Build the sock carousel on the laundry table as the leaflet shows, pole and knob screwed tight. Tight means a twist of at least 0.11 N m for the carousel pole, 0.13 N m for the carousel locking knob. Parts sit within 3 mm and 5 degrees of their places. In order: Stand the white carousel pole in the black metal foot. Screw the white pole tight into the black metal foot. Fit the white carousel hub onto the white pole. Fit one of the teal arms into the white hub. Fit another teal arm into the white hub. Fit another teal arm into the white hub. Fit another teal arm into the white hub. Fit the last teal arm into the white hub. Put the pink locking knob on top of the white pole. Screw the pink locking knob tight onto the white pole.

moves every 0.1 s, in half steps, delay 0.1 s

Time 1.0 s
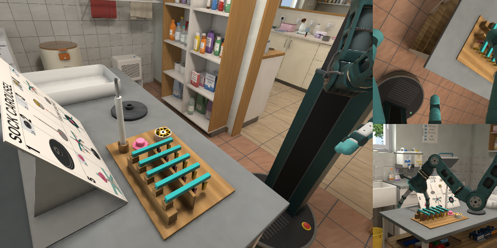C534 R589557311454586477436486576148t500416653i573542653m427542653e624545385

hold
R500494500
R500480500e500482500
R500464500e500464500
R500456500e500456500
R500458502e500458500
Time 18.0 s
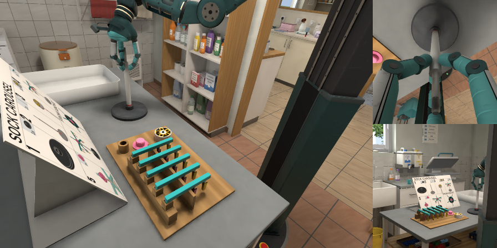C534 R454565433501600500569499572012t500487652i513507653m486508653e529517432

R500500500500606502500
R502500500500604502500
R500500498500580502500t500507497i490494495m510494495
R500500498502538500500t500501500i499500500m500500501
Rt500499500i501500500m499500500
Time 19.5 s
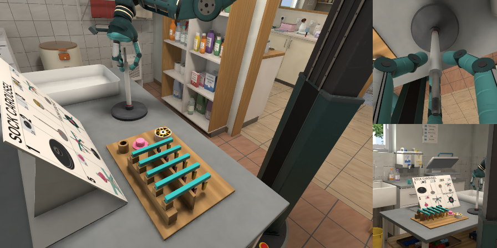C534 R454565432500600501512499599021t500482653i517510652m484509653e520506435

R500498498498460500500t500505500i496498500m504497500
R500500500500512500500t500505500i496498500m501500499
R500500502502562500500t500505500i496497500
R500502502502592500500t500501500i499500500m503498499
R500502500500602500500t500506497i494496496m510494496
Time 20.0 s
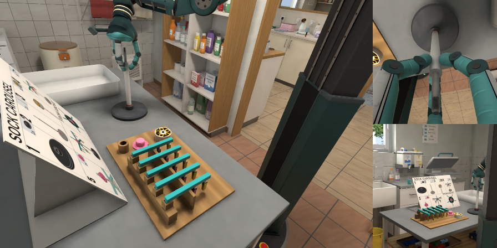C534 R454565432501600500525499597015t500486653i514508653m484509653e521506435

R502502500500604500500t500511494i487493492m516491492
R502502500500606500500t500515492i482490489m520489489
R500500500500606500500t500514492
R502500500502604500500
R502500500502584502500t500508497i490494495m510494495
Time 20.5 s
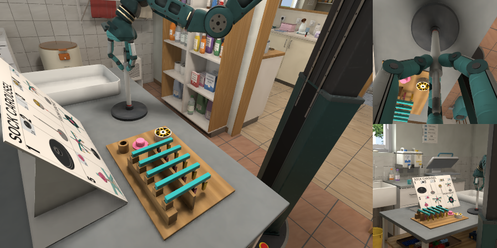C534 R454565433501600499597499523012t500487652i513507652m486508653e534522428

R500500498502542502500t500501500i499499500m501499500
Rt500499500i501500500m499500500
Rt500499500i501501500m499501500
R500502500500478498500t500498499i501501499m498501499
R502500498500438498500t500498499i502501499m498501499
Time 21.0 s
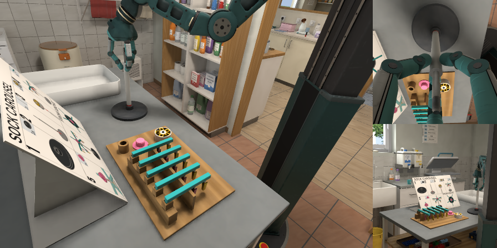C534 R454565433500600500599500511017t500485653i515509653m484509653e535523426

R502500500500408500500t500492500i505503500m495503500
R500500502500398500500t500494500i506504500m497502500
R498500502498396500500i504502500
R498498500498396500500i501500500
R498498500498398500500t500505500i496498500m505497500
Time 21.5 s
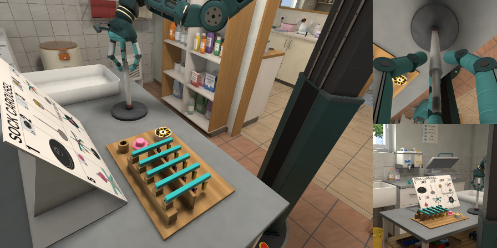C534 R454565432501600500558499581028t500478652i520512652m481511653e529517432

R498500500500398500500m504497500
R500498498498416502500t500505500i496498500m505497500
R502498498498458500500t500505500i496498500m505497500
Rt500505500i496498500m501500499
R500500500t500505500i496498500m500500499
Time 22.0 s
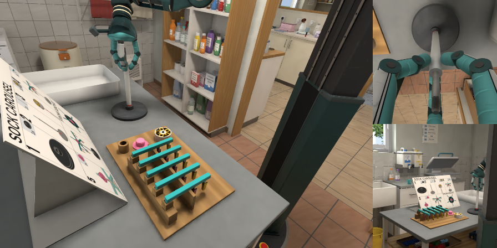C534 R454565432501600500495500600016t500486653i515509653m485508653e517501436

R498500500500500500500t500501500i499500500m502499499
Rt500505497i494496496m510494496
Rt500509494i488493493m516491492
R500500502500520500500t500510494i488493493
R498500502502562500500
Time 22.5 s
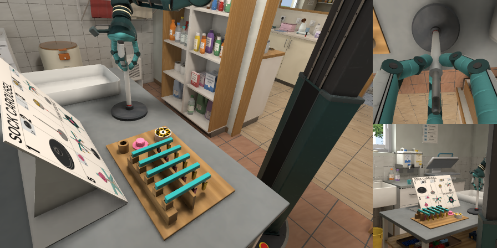C534 R454565432501600500501500600013t500487652i513508652m486508653e518502436

R498500502502592502500
R500500502502604502500t500511495i487493493m516491491
R500500502500604500500t500512494i486492492m518490490
R500500502500604500500t500513494i484491491m519489489
R502500500500604500500t500513493
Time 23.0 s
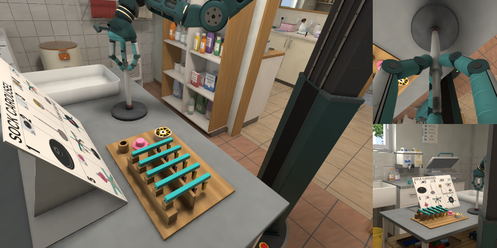C534 R454565432501600500575499566012t500487652i513508652m487508652e529517432

R502500500502604502500
R502500500500584502500t500507496i491495495m511494494
R502500500500542500500t500501500i499499500m501499500
Rt500499500i501500500m499500500
Rt500499500i501501500m499501500
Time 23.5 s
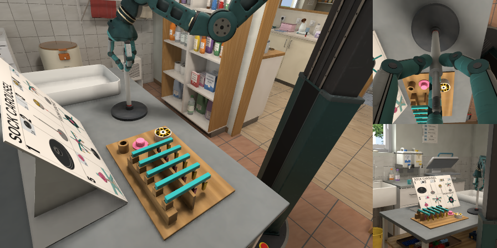C534 R454565433500600500600500504015t500486652i514508652m485508653e535523426

R500502498500478500500t500498499i501501499m498501499
R502502498500438500500t500498499i502501499
R502500500500408500500t500493500i505503500m496502500
R500498500500398500500
R498500500498396500500i503502501
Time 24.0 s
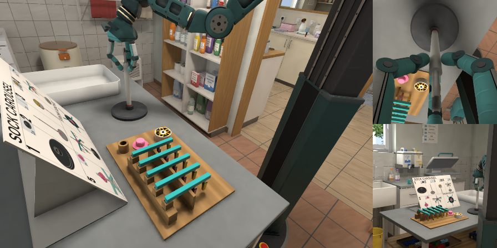C534 R454565432501600501580499560025t500479652i519511652m482510653e532520430

R498500502498396500500i500500501
R498498502500396500500t500504501i497498501m505497500
R498498500500398500500t500504500i496498500m505497500
R500498498498416500500t500505500i495497500m505497500
R500500498498456500500t500506500i495497500m505497500
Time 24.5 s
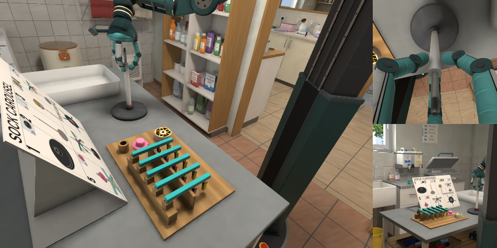C534 R454565432501600500500500600019t500482652i516509653m485509653e518503436

R500500500500506500500i495497500m501499499
R500500500500558500500t500505500i495497500
R500502500500590500500t500503498i496498497m506496497
R500502500500602500500t500507496i490494494m514492494
R500502500502604500500t500512493i483491489m520489489
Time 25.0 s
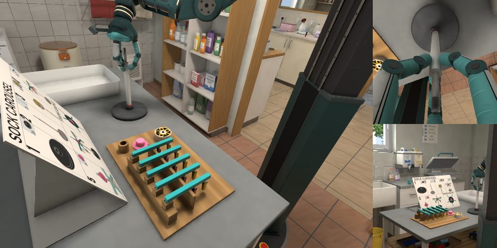C534 R454565432501600500550500587014t500486652i513508653m486508653e526514434

R500500500502604500500t500514492i481490488m520488488
R500500500500604502500t500513493
R502500500500606502500i482490489
R502498500500588500500t500508496i489494494m512493494
R500498498500546500500t500501499i498499499m502499499
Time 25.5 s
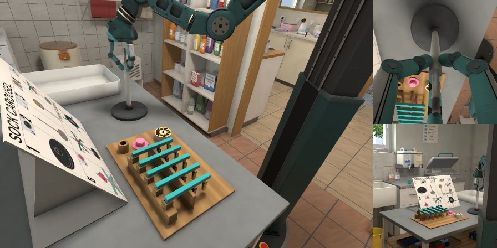C534 R454565433500600500599500511012t500487652i513507652m487508653e535523427

Rt500499500i501500500m499500500
Rt500499500i501501500m499501500
R500500500500482500500t500498500i501501500m499501500
R502500500500442500500t500498500i502501500m498501500
R502500500500410500500t500494500i504502499m496503499
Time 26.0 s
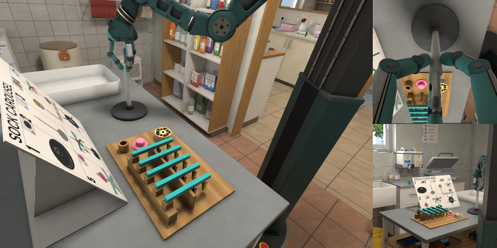C534 R454565432500600500597500524018t500484652i516509653m484509653e534522428

R500500500500398500500
R498500500500398500500
R498500500500396500500
R500500500498396500500t500505500i496498500m504498500
R500500500498398500500t500505500i496498500
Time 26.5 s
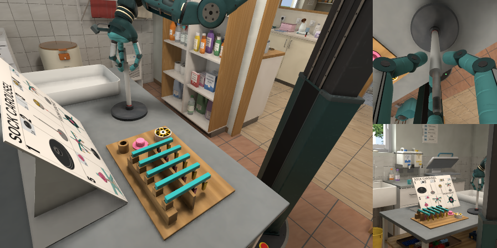C534 R454565432501600501543499590027t500479652i519511652m481511652e527515433

R500498500498414500500t500505500
R500498500500452500500t500505500i496498500m504498500
R500500500500500500500t500504500i496498500m504498500
R500502500500552500500t500500501i496498500m501500500
R500502502502588500500t500503498i496498498m505497497
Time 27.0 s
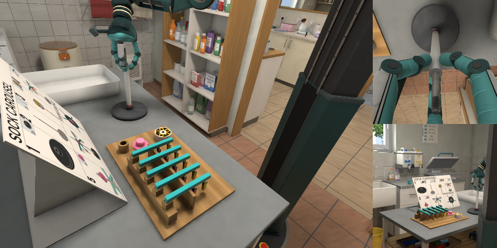C534 R454565432500600500504500600015t500486653i514508653m485509653e518502436

R500502500500602500500t500509495i490495494m512493493
R500502498500606500500t500515492i485491490m517490490
R500500500500606500500i484491490m517490490
R502500500502604502500
R502500498502604502500
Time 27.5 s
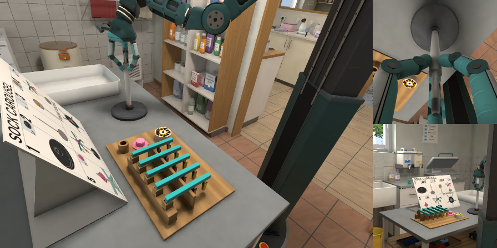C534 R454566433501600500584499554012t500487652i512507652m486508652e531519431

R500498498502592502500t500509496i490494494m511493494
R500498498500552500500t500502499i497498499m503498499
Rt500499500i501500500m499500500
R500500498502500500500t500499500m499501500
R500500498502484500500t500498499i501501499m498501499
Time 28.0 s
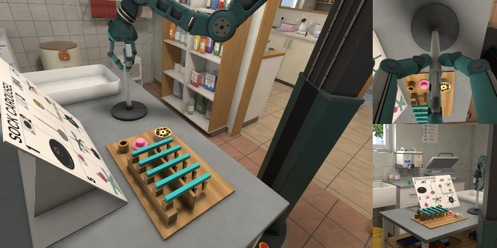C534 R454565433500600500600500505016t500485652i514508652m485509652e535523426

R500500498500446500500t500498499i502501499m498501499
R500500500500414500500t500494500i504502500m496502500
R500500502500400500500i504503501
R500500502498396500500
R498498502498396500500i501501500
